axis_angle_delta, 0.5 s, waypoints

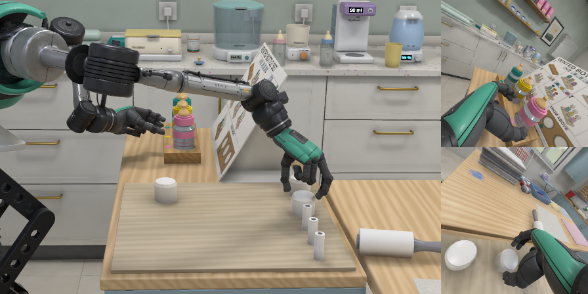R 478 -642 64, 1 0 -100, 50 -87 0, 56, tips 15 11 124, 24 82 125, 7 83 126, -10 40 66, -21 39 60. L 419 -158 88, 80 -48 -36, -52 -85 0, 66, tips 15 -6 124, 24 -87 126, 7 -88 125, -10 -40 66, -22 -39 59. Base. Camera -542 -1703 642, 57 76 -32, 80 -59 2

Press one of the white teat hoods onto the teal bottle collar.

right position: 0.0 -0.1 -1.6; rotation: -0.13 -0.98 -0.16 0.1; gripper: 3.0; thumb: 0.1 1.2 -0.1; index: 0.0 -0.8 0.0; middle: 0.0 -0.8 -0.1; ring: 0.0 0.0 -0.3; little: 0.0 0.0 -0.3
left position: 0.0 0.0 0.0; thumb: 0.0 0.0 0.0; index: 0.0 0.0 0.0; middle: 0.0 0.0 0.0; ring: 0.0 0.0 0.0; little: 0.0 0.0 -0.1
base: 0.0 0.0 0.0
